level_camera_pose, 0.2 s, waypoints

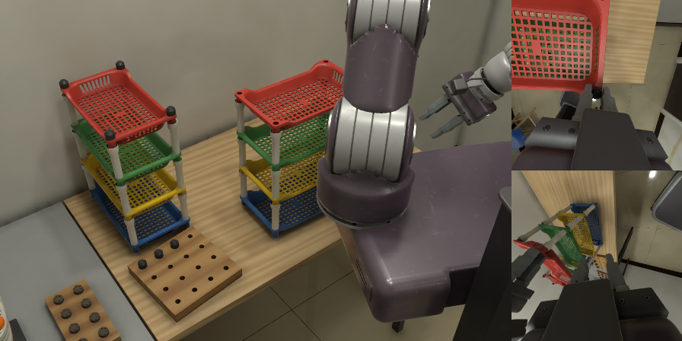R 359 691 971, -55 80 23, 47 53 -71, 35. L 238 670 1110, -7 98 18, 89 -1 45, 19. Base. Camera 1037, -1 64 77, 100 2 0
R590673493445580523547553429035 L560667528493598518589499545019 B500500500

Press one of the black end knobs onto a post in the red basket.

R590673493446581523547552429035 L560667528493598516589499546034
